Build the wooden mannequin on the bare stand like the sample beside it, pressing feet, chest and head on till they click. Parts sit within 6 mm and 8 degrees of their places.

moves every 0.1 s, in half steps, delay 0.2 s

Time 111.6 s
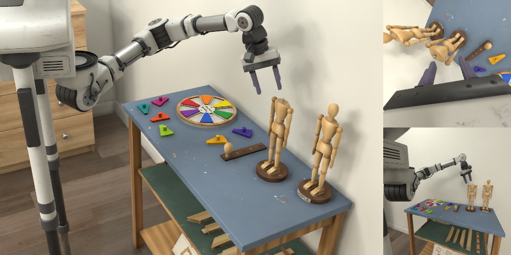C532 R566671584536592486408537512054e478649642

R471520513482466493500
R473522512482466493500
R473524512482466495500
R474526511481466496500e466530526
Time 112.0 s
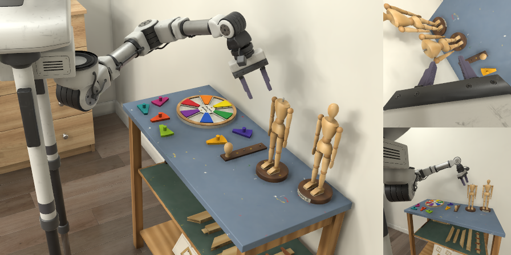C532 R560676587545588483411542483054e469654650

R475530513481466496500e464536527
R475532513481466496500
R473534514481466497500
R473538512481466497500
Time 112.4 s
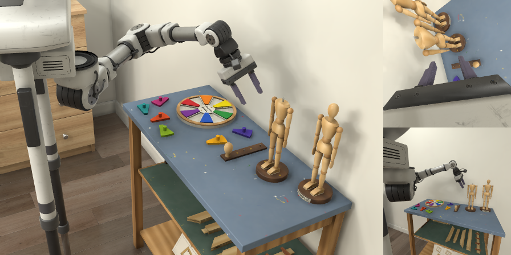C532 R554682589553584484420542456054e461660656

R473542512481466497500
R475544513479466498500
R475548513479466498500
R475550513482466499500
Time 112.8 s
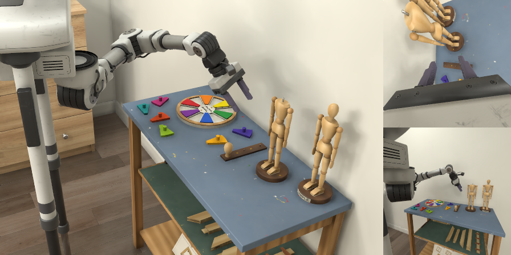C532 R549690592558580486435536432054e453666661

R475552513482466499500
R475554513480466500500
R475558513480466500500
R477558512480466500500
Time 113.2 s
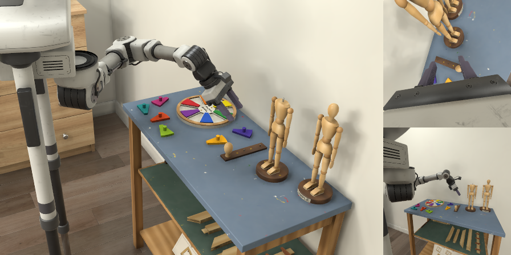C532 R543700594562578490455525414054e446674663

R481558511480466500500
R483558510481468502500
R487554510483468501500
R489548509483472501500
